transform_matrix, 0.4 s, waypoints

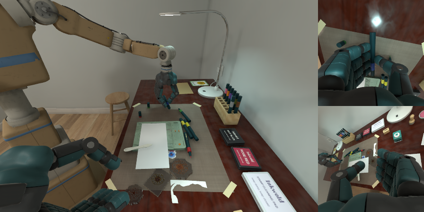R 711 141 207, 21 80 -56, 61 -55 -57, 36, tips 0 -33 180, 43 29 184, 14 29 184, -14 29 184, -43 29 184. L 388 644 68, 0 -2 -100, 56 83 -2, 10, tips 0 24 180, 43 -12 183, 14 -12 183, -14 -12 183, -43 -12 183. Camera 909 108 485, -63 58 -52, 69 73 -2
right matrix: 0.765 0.609 0.208 0.711 0.223 -0.553 0.803 0.141 0.604 -0.568 -0.559 0.207; gripper: 0.036; thumb: 0.000 -0.033 0.180; index: 0.043 0.029 0.184; middle: 0.014 0.029 0.184; ring: -0.014 0.029 0.184; little: -0.043 0.029 0.184
left matrix: -0.830 0.557 -0.003 0.388 0.557 0.830 -0.023 0.644 -0.011 -0.021 -1.000 0.068; gripper: 0.010; thumb: 0.000 0.024 0.180; index: 0.043 -0.012 0.183; middle: 0.014 -0.012 0.183; ring: -0.014 -0.012 0.183; little: -0.043 -0.012 0.183

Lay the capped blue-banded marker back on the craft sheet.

right matrix: 0.766 0.609 0.208 0.711 0.222 -0.553 0.803 0.141 0.604 -0.568 -0.559 0.207; thumb: 0.000 -0.032 0.180
left matrix: -0.768 0.641 0.003 0.383 0.641 0.768 -0.003 0.652 -0.004 -0.001 -1.000 0.030; gripper: 0.000; thumb: 0.000 0.002 0.171; index: 0.043 -0.003 0.179; middle: 0.014 -0.003 0.179; ring: -0.014 -0.003 0.179; little: -0.043 -0.001 0.178
